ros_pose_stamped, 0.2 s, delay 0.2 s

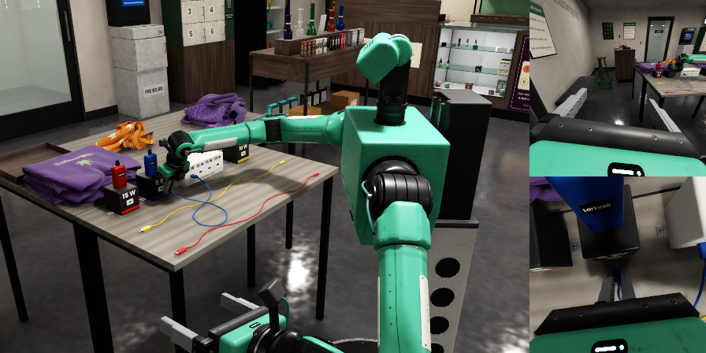R 730 -370 49, 33 -25 -91, -58 -81 2, 12. L 451 620 301, 78 -62 -7, -62 -76 -21, 110. Base. Camera 340 1203 772, 2 -92 -39, -100 -3 1
right_pose: {position: {x: 0.7300, y: -0.3701, z: 0.0489}, orientation: {x: 0.931, y: -0.298, z: 0.199, w: 0.072}}
right_gripper: {position: 0.0120}
left_pose: {position: {x: 0.4511, y: 0.6205, z: 0.3013}, orientation: {x: 0.662, y: -0.311, z: 0.664, w: 0.154}}
left_gripper: {position: 0.1100}
base: {forward: 0.0000, left: 0.0000, turn_left: 0.000}

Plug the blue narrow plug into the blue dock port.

right_pose: {position: {x: 0.7445, y: -0.3800, z: 0.0506}, orientation: {x: 0.931, y: -0.297, z: 0.201, w: 0.072}}
right_gripper: {position: 0.0000}
left_pose: {position: {x: 0.4504, y: 0.6209, z: 0.3013}, orientation: {x: 0.662, y: -0.311, z: 0.665, w: 0.153}}
